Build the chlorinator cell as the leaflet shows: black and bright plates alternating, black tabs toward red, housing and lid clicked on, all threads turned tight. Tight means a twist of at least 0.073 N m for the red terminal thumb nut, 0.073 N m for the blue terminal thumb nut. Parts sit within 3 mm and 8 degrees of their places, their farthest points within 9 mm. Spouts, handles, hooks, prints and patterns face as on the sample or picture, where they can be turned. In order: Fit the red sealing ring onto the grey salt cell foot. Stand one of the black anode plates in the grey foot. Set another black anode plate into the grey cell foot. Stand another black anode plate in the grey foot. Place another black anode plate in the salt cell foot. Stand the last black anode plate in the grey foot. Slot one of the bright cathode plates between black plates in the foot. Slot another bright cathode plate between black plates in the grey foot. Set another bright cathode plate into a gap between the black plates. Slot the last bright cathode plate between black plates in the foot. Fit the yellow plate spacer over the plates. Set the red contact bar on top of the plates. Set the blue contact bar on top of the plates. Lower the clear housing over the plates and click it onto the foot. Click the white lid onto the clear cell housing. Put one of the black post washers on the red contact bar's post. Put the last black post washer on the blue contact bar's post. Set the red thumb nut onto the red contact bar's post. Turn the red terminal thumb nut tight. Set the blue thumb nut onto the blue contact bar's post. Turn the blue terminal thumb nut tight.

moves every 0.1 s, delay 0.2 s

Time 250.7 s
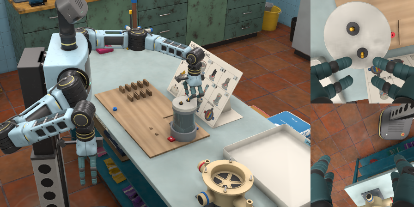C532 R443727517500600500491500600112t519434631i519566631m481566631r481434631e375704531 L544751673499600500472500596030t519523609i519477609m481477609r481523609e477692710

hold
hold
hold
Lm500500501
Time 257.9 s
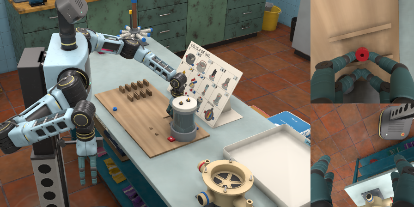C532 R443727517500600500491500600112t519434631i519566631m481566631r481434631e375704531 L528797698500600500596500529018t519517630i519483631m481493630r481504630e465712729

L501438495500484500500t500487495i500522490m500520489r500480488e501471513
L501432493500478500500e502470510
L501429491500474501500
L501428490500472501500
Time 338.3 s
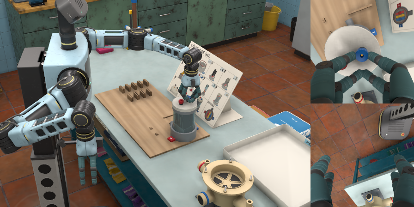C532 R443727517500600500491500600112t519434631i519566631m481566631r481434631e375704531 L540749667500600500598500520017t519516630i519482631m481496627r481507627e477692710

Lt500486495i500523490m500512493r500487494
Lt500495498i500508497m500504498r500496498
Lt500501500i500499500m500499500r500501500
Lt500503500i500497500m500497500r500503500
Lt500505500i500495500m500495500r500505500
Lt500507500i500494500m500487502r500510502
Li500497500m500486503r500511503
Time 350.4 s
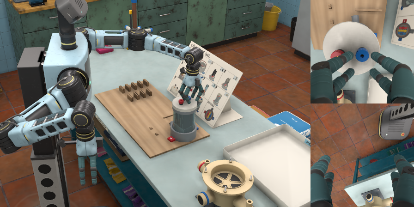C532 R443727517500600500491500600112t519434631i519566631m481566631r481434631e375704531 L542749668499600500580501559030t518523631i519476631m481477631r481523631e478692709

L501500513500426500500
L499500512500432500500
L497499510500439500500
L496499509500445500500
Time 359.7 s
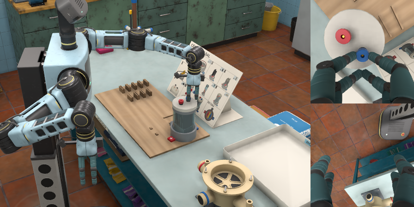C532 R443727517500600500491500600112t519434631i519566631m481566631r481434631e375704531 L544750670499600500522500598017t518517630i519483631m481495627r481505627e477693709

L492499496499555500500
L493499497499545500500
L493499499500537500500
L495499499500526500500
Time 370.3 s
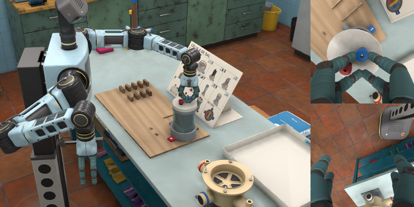C532 R443727517500600500491500600112t519434631i519566631m481566631r481434631e375704531 L539750667500600501599501489017t519516631i519483631m481495627r481505627e477692712

L499499501500501500500
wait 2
Lt500486494i501524489m500513493r500487493
Lt500495498i500508497m500504498r500496498
Lt500501500i500499500m500499500r500501500
Lt500503500i500497500m500497500r500503500
Lt500505500i500495500m500495500r500505500
Lt500507500i500493500m500488502r500511502
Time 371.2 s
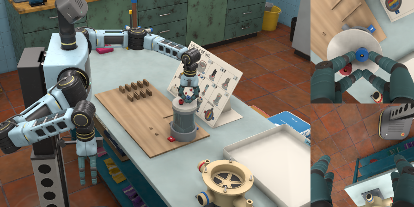C532 R443727517500600500491500600112t519434631i519566631m481566631r481434631e375704531 L539750667499600501599501488020t519517631i519481631m481494627r481507627e477692711

Li500496500m500487503r500513503
Lt500502500i500499500m500489503r500511503
L498500501m500490503r500508502
Lm500489503
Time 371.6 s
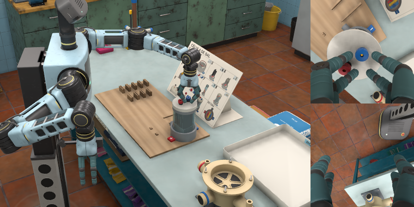C532 R443727517500600500491500600112t519434631i519566631m481566631r481434631e375704531 L539750666499600501599501487033t519525631i519475631m481485629r481518629e477692711

Lm500487503
Lm500486503
Lm500487502
Lm500489502
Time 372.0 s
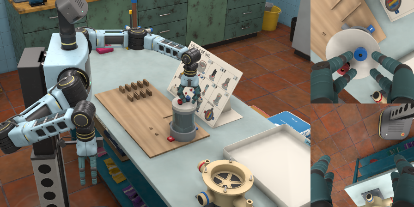C532 R443727517500600500491500600112t519434631i519566631m481566631r481434631e375704531 L539750666499600501599501487032t519524631i519476631m481480630r481523631e477692711

hold
Li500502499m500497500r500499500
Lt500496499i500508498m500506499r500494499
L498501501500498500500t500493498i500512497m500511497r500490497
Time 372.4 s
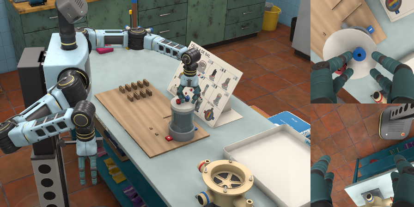C532 R443727517500600500491500600112t519434631i519566631m481566631r481434631e375704531 L539750667499600501599501487032t519524631i519476631m481475631r481523631e477692711

L501500501500486500500t499500500i500500501m500501500r500501500
L503500501500472499500i500498501
L505499502500456499500i500497501r500506502
L506500504500445499500i500498500
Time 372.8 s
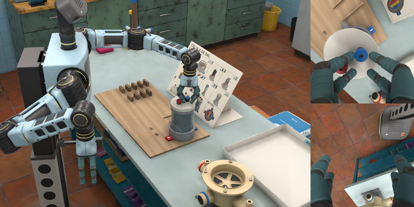C532 R443727517500600500491500600112t519434631i519566631m481566631r481434631e375704531 L539750667499600501600501494026t519521630i519478631m481480630r481518630e477692711

L505499505499443500500i500499500
L503499506499449500500
L502499505500464500500
hold
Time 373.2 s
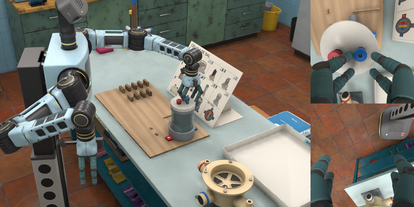C532 R443727517500600500491500600112t519434631i519566631m481566631r481434631e375704531 L541750667499600500588501548031t518523631i519476631m481477631r481523631e477693710

hold
hold
hold
hold
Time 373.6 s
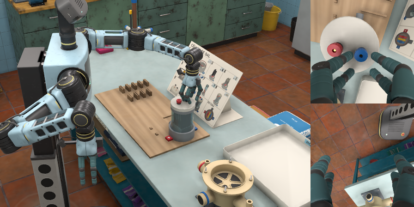C532 R443727517500600500491500600112t519434631i519566631m481566631r481434631e375704531 L541750668499600500574501568031t518523631i519476631m481477631r481523631e477693710

L497499500t501495500i500506500m500506500r500495500
L496499500t501490500m500510500
Li500506500m500505500r500495500
Lt500496500i500506500m500505500r500495500
Lt500502500i500502499m500503500r500495500
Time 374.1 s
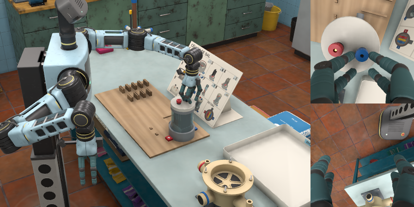C532 R443727517500600500491500600112t519434631i519566631m481566631r481434631e375704531 L541750668499600500574500568021t519517631i519480632m481483631r481519631e477693710

Lt500496498i500508497m500505498r500495498
Lt500487496i500518493m500515494r500485494
Lt500480492i500527488m500523488r500477488
Lt500480491i500529486m500522488r500478488
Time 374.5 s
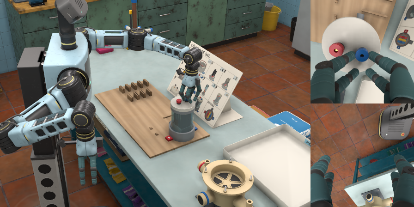C532 R443727517500600500491500600112t519434631i519566631m481566631r481434631e375704531 L541750668499600500574500568020t519517631i519481631m481487630r481514630e477693710

Lm500516491r500484491
Lt500483492i500528486m500514492r500486492
L498499500500501500500
L498499500500508500500
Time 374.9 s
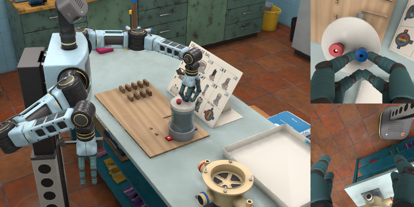C532 R443727517500600500491500600112t519434631i519566631m481566631r481434631e375704531 L541750668499600500574500568017t519515630i519481631m481495627r481506627e477693710

L497499499500514500500
L497499499499513500500
hold
hold
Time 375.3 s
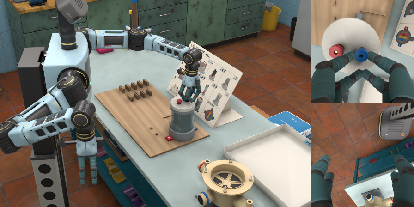C532 R443727517500600500491500600112t519434631i519566631m481566631r481434631e375704531 L541750667499600500579500561017t519515630i519481631m481495627r481506627e477693710

hold
L498500501500501500500
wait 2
L497499500500507500500t499482492i500529485m500515491r500485491
L497499500500513500500
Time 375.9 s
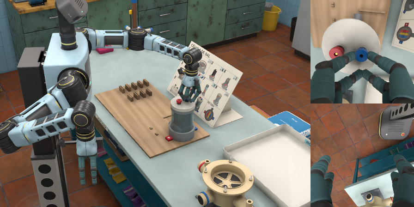C532 R443727517500600500491500600112t519434631i519566631m481566631r481434631e375704531 L540750667499600500582501557017t519515630i519481631m481495627r481506627e477693711

L497499500500512500500
hold
hold
hold
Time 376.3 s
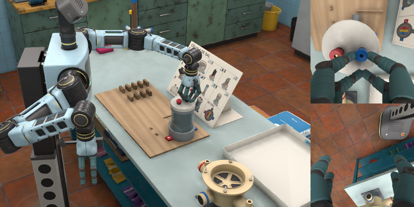C532 R443727517500600500491500600112t519434631i519566631m481566631r481434631e375704531 L540750667499600500587501549017t519515630i519481631m481495627r481506627e477693711

hold
Lt500486495i500523491m500512494r500488494
Lt500495498i500508497m500504498r500496498
Lt500501500i500499500m500499500r500501500
Lt499503500i500497500m500497500r500503500
Lt499505500i500495500m500495500r500505500
Lt499507500i500493500m500488502r500511502
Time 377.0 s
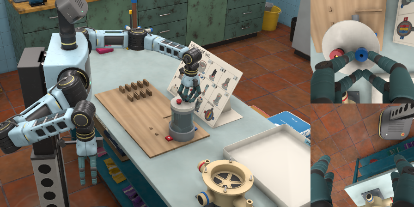C532 R443727517500600500491500600112t519434631i519566631m481566631r481434631e375704531 L540750667499600500588501547020t520516631i519480631m481494627r481507627e477693711

Lt500507500i500496500m500487503r500512503
Lt500503501i500500499m500488503r500511503
Lm500492502r500507502
Lt500499500i500501500r500504501
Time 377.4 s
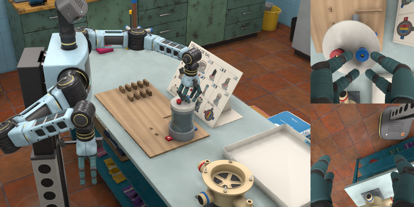C532 R443727517500600500491500600112t519434631i519566631m481566631r481434631e375704531 L540750667499600500588501547032t519524631i519475632m481485629r481516629e477693711

hold
Lm500498500r500502500
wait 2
L498492501
L498483501
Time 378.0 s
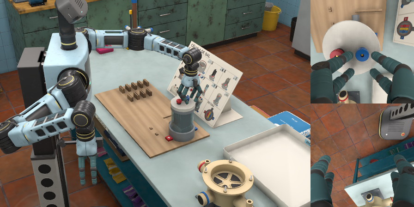C532 R443727517500600500491500600112t519434631i519566631m481566631r481434631e375704531 L540750667499600500588501547031t519524631i519476631m481476631r481523631e477693711

L498470501
L499460501
L499455501
L499454501
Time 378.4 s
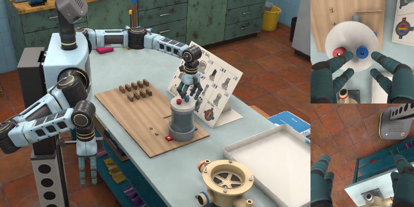C532 R443727517500600500491500600112t519434631i519566631m481566631r481434631e375704531 L540746667499600500588501547031t519524631i519476631m481476631r481524631e477691711

L498460501
L498470501
L498481501
L499490501
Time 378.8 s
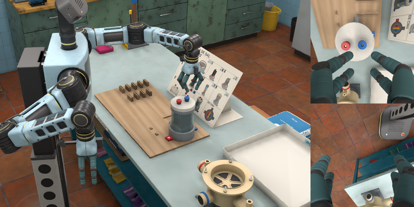C532 R443727517500600500491500600112t519434631i519566631m481566631r481434631e375704531 L540732667499600500588501547031t519524631i519476631m481476631r481524631e477684710

hold
hold
hold
hold
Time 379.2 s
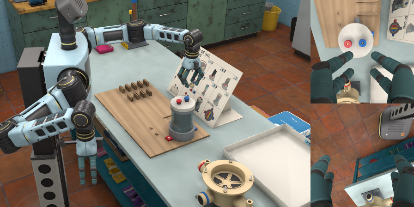C532 R443727517500600500491500600112t519434631i519566631m481566631r481434631e375704531 L540727667499600500588501547031t519524631i519476631m481476631r481524631e477682710

hold
hold
hold
hold
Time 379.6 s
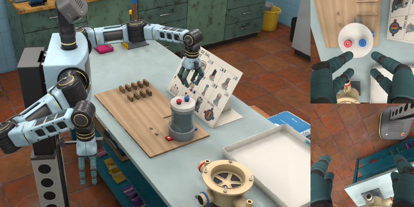C532 R443727517500600500491500600112t519434631i519566631m481566631r481434631e375704531 L540727667499600500588501547031t519524631i519476631m481476631r481524631e477682710

hold
hold
hold
hold
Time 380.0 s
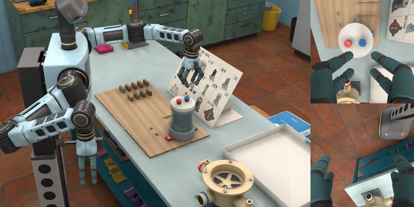C532 R443727517500600500491500600112t519434631i519566631m481566631r481434631e375704531 L540727667499600500588501547031t519524631i519476631m481476631r481524631e477682710

done
